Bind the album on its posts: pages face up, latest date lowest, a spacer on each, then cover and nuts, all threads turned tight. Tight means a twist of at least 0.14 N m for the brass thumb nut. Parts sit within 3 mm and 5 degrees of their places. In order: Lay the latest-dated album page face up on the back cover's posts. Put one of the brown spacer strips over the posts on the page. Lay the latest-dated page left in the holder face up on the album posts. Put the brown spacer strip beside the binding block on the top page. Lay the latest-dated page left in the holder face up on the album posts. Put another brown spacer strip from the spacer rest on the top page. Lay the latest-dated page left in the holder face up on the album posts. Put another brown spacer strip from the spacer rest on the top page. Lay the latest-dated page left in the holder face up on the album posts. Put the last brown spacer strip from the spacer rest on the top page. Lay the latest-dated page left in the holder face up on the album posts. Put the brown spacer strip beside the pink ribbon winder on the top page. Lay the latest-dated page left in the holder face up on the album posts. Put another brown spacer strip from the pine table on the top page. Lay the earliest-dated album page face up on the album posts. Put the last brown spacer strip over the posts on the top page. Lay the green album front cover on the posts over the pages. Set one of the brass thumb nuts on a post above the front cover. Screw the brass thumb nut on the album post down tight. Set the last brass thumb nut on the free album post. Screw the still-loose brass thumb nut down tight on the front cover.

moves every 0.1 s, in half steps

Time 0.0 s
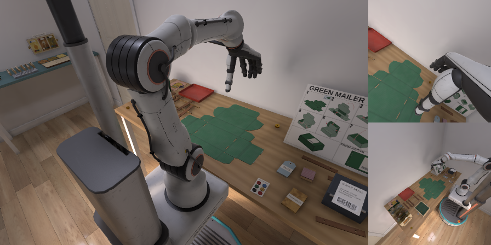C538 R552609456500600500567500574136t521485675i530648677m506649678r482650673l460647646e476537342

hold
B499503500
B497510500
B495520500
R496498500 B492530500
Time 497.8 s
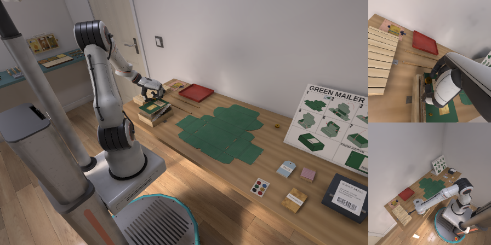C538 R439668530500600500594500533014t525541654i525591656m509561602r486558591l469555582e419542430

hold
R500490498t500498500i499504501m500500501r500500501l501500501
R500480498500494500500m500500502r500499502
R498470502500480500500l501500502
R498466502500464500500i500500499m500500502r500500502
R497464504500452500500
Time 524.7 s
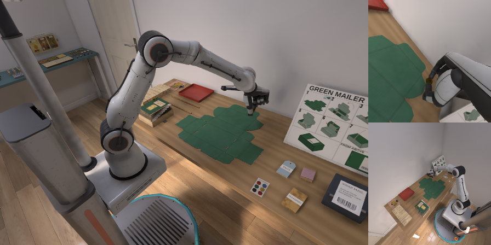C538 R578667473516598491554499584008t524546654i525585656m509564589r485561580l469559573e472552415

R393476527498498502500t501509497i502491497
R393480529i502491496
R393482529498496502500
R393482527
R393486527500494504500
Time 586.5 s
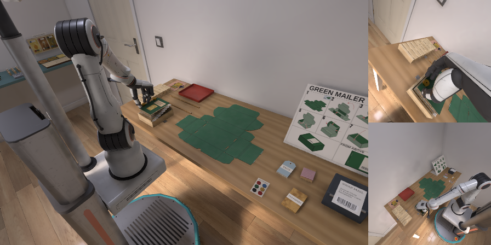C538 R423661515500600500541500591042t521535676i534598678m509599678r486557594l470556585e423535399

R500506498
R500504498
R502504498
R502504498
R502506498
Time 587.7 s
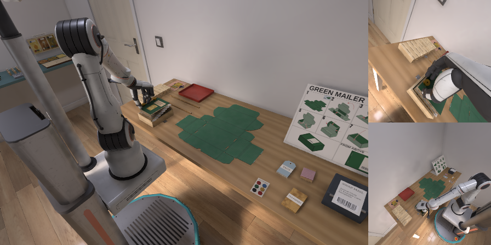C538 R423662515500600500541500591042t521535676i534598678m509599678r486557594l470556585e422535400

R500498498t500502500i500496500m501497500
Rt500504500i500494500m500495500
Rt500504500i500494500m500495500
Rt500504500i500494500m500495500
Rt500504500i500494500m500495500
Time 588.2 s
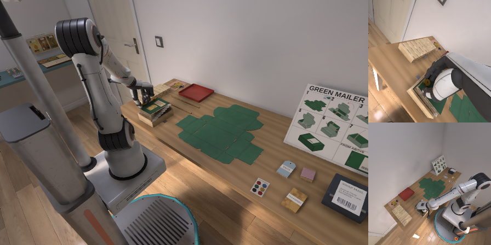C538 R422662515500600500541500591030t521539676i534590678m509592678r486557594l470556585e422535400

R502498500t500504500i500494500m500495500
Rt500504500i500494500m500495500
Rt500504500i500494500m500495500
Rt500504500i500499499m500495500
Rt500504500i499500499m500495500
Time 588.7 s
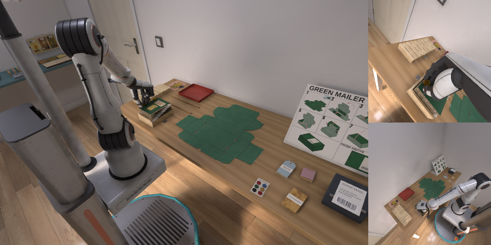C538 R423662515500600500541500591018t522545677i534585679m509584678r486557594l470556585e422535400

Rt500499500m500495500
Rt500499500m500495500
Rt500506499i499496499m500498499l500500499
Rt502519495i499490497m499493496r499500496l501500497
Rt503530490i498485495m499488493l501500496
Rt502524492i498488496m499489495r500500496l501501496
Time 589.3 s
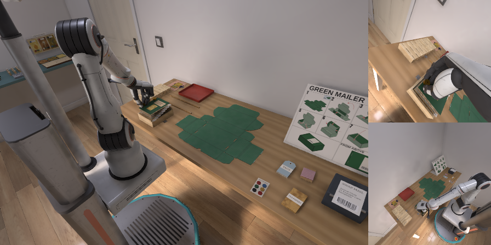C538 R423662515500600500541500591014t521548676i534585678m509580677r486557591l470556582e422535400

Rt502521493r500500496l501501496
Ri497488496m499490496r500500496
Rr500501496l501501497
Rr500501496l500501497
hold
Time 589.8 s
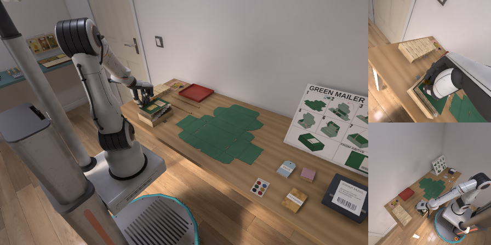C538 R423662515500600500541500591013t521548676i533585678m508580678r486558585l470558577e422535400

Rr500501496l500501497
hold
Ri498487496m500491496r499501497l500501497
R502500498500506500500
R502500498500514500500t502522493r499502498
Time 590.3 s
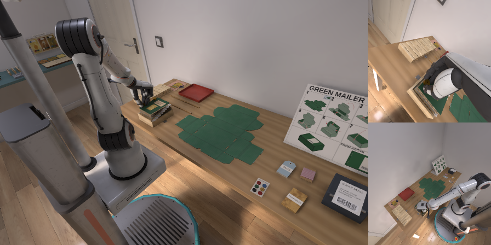C538 R423662515500600500542500591013t521548676i534585678m509580678r486559580l469559573e422535400

R502498498500520500500
R502498498500522500500t503524492i497486495m499490495r500502499
R502500498500522500500t503527490i497485494m499488494
R502500498500524500500t504530489i497483494m499487494
R502498498500524500500t504531489
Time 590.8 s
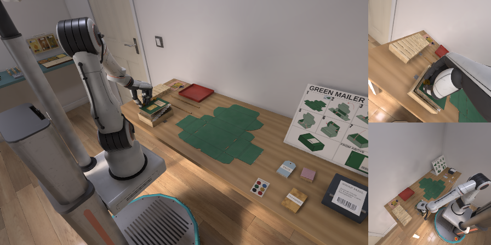C538 R423662515500600500560500580013t521548676i534584678m509580677r486561579l469559572e422535403

R500498498500522500500m499487494
R502498500500522500500
R502498500498522500500
R502498500498522500500
R502498500500524500500
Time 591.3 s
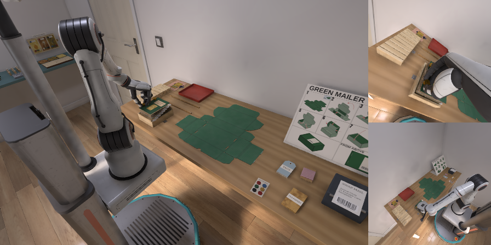C538 R422662515499600500576501565012t521548676i534584678m508579677r486561579l469559572e420536407

R500498500500524500500
R500498500500522500500
R502498500500522500500
R502498500500522500500
R502498500498522500500
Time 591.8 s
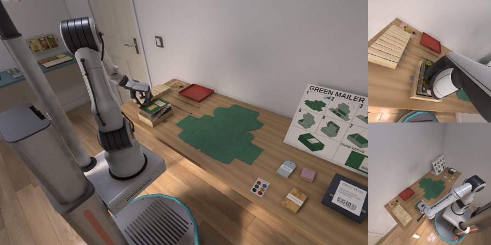C538 R422662515499600500588500547012t521548676i534584678m508579677r486561579l469559572e418536413

R502498500498522500500
R502498500500524500500
R502498500500524500500
R502498500500522500500
R502498502500522500500t504531488i496483493m500489494
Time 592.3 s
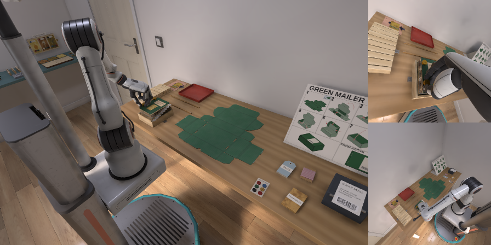C538 R422662515500600500596500527012t521548676i534584678m508579677r486561579l469559572e416538418

R502498502498522500500
R502498502498522500500
R502498500500514500500
hold
hold
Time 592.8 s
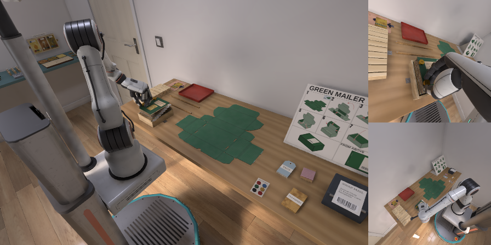C538 R422662515500600500599500512013t520548676i534584678m509580677r486561579l469559572e415539423

hold
R502498500500506500500
R502498500500512500500
R502498500500518500500
R502496500500522500500t506532488m499489495
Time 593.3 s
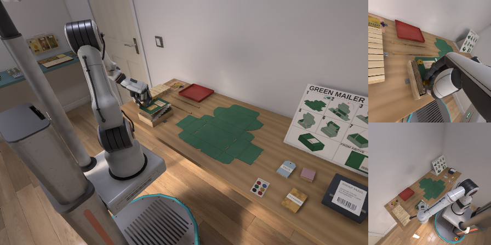C538 R422662515500600500600500502013t520548676i534584678m509580677r486561579l469559572e414540425

R502496502500522500500
R502498500500522500500
R502498500500524500500
R502498500500524500500
R504496500500522502500
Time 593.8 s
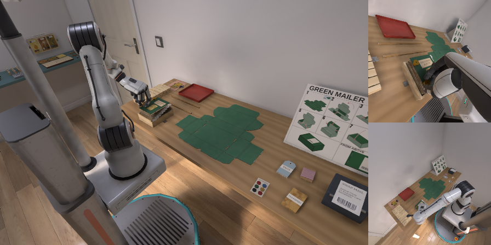C538 R422662515500600500598500480013t521548676i534584678m508580677r486561579l469559572e413542431

R504496500500522502500
R502498500500522500500
R502498500500522500500
R502498500500524500500
R504496500500524500500
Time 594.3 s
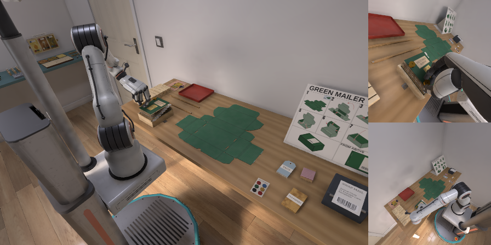C538 R422662515500600500591500459013t521548676i534584678m508580677r486561579l469559572e412545436

R504496500500522500500
R504496500500522500500
R504498500500524502500
R504498500500524502500
R502498500500522500500
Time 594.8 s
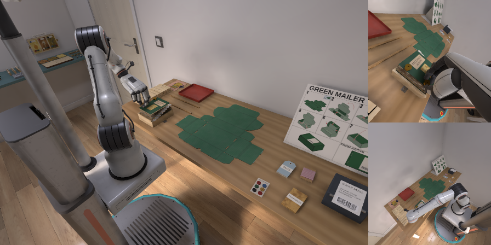C538 R422662515500600500580500440013t521548676i534584678m508580677r486561579l469559572e413547441

R502498500500522500500
R504498500500522500500
R504496500500522500500
R504496500500522500500
R504496500500524502500
